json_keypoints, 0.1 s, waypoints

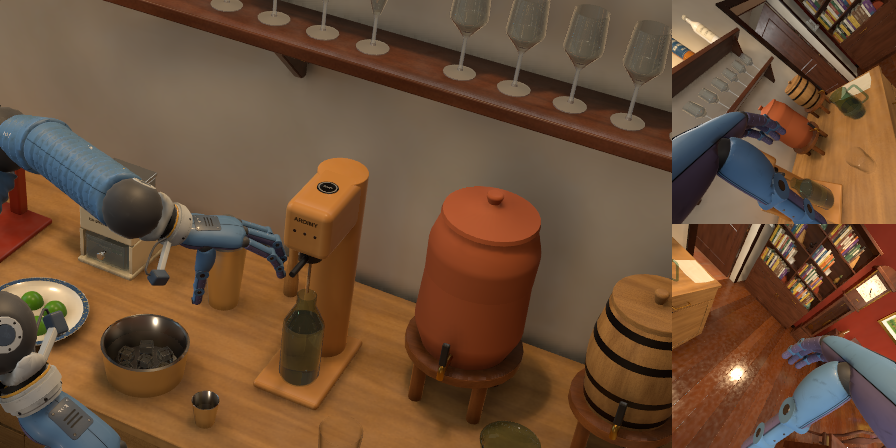R 633 40 533, 0 0 -100, 100 0 0, 116, tips 15 -27 139, 23 111 142, 6 111 142, -11 111 137. L 515 597 423, 17 32 -93, -72 -61 -34, 116, tips 15 27 139, 23 -111 142, 6 -111 142, -11 -112 137. Camera 1155 -649 1512, -30 77 -56, 90 42 10
{"right": {"points": [633.1, 40.4, 653.3, 564.6, 40.3, 533.5, 700.8, 40.2, 533.0], "thumb": [15.0, -27.0, 138.7], "index": [23.0, 110.7, 142.2], "middle": [6.1, 110.9, 142.1], "ring": [-10.6, 111.5, 137.5]}, "left": {"points": [494.7, 559.0, 535.1, 466.2, 555.8, 400.1, 563.7, 638.9, 446.2], "thumb": [15.1, 26.8, 138.8], "index": [23.0, -110.9, 142.2], "middle": [6.0, -110.8, 142.1], "ring": [-10.5, -111.5, 137.5]}}

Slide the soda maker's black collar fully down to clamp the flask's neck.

{"right": {"points": [632.9, 40.6, 653.0, 564.6, 40.7, 533.1, 700.8, 40.5, 532.8]}, "left": {"points": [492.8, 569.1, 500.7, 475.3, 573.8, 363.9, 558.7, 663.0, 424.2]}}
